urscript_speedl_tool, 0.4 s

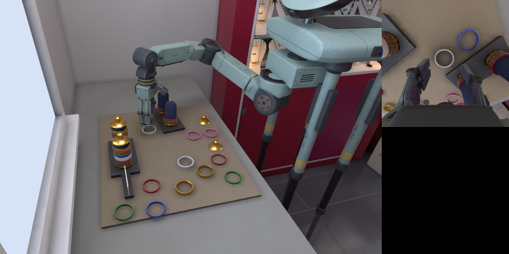R -150 600 954, 1 100 0, 32 0 95, 69. Base. Camera 691, 2 56 83, 100 -4 0

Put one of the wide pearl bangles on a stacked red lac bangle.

speedl(in_tool([0.004, -0.007, 0.077, 0.00, 0.00, 0.00]), a=5)
rq_move(108)
set_base([0.000, 0.000, 0.000])
